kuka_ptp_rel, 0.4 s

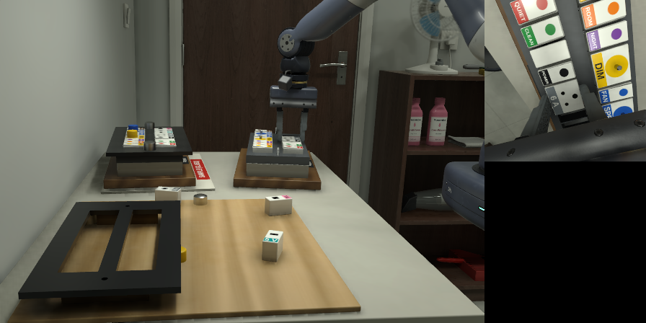R joints 46 47 78 0 54 -127, 415 -363 87, 1 -1 -100, 99 -15 1, 44. Torso joints 503. Base. Camera 664 823 308, -11 -97 -23, -99 10 2

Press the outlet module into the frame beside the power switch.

PTP_REL {A1 0.14, A2 -0.50, A3 -0.14, A4 0.38, A5 0.73, A6 -0.36}
GRIP(55.8)
SET_torso({t1 1.0})
